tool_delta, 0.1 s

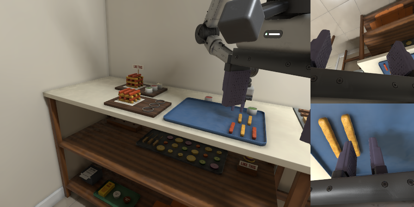R 376 287 748, 0 100 0, -90 0 44, 24. L 143 80 208, 0 100 0, -44 0 90, 94. Base. Camera 346, 1 35 94, 100 -4 0

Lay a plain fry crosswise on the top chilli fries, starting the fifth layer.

R498481502 L500500500 B500500500
